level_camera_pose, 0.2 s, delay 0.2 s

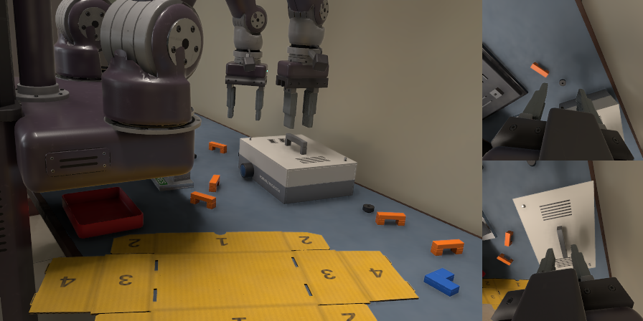R 133 225 968, 1 100 -1, 92 -1 40, 33. L 23 255 1148, 1 100 0, 99 -1 -16, 57. Base. Camera 360, 2 31 95, 100 -6 0
R533556492501600499592499540033 L506564537501600500599499484057 B500500500

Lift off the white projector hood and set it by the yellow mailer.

R533557493500600500591500541033 L506561539501600500567499426057
